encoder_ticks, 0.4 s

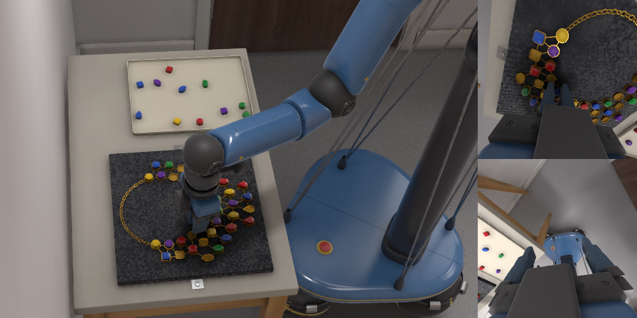R joints -27 28 86 0 -114 27, 532 11 141, 0 0 -100, 0 -100 0, 94. L joints 63 16 85 0 -101 -14, 287 622 38, 0 0 -100, 76 -65 0, 15. Torso joints 760. Base. Camera -69 1438 1387, 21 -58 -79, -90 -44 9
1745,2361,3032,2048,751,2351,94,2766,2234,3012,2050,897,1891,15,760,0,0,2048

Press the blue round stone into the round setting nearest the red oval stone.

1741,2367,3019,2046,755,2354,94,2766,2239,2961,2050,942,1891,0,760,0,0,2048
